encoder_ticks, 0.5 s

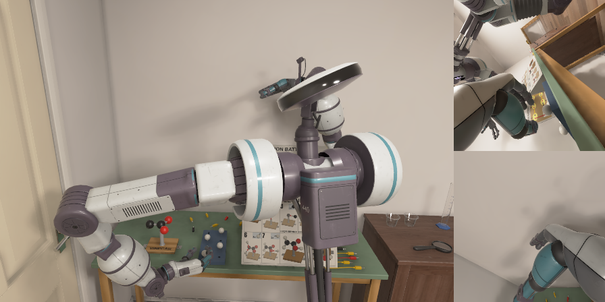R joints 80 25 -14 127 55 -100 105, 619 -55 710, 24 89 -38, 94 -31 -13, 119, tips 21 -14 152, 30 130 154, 6 130 155. L joints 69 79 -123 109 34 63 -83, 378 287 77, 87 -49 4, 49 86 -12, 38, tips 21 -29 153, 34 -87 155, 9 -87 154. Torso joints 521. Base. Camera -762 471 926, 92 -24 -32, -25 -97 1
2961,2328,1893,3494,2675,909,3246,119,21,-14,152,30,130,154,6,130,155,2832,2951,654,3294,2434,2769,1103,38,21,-29,153,34,-87,155,9,-87,154,521,0,0,2048

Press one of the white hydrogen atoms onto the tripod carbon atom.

2960,2328,1893,3494,2675,909,3246,119,21,-14,152,30,130,154,6,130,155,2831,2923,655,3265,2422,2780,1140,38,22,-29,153,34,-87,155,9,-87,154,521,0,0,2048
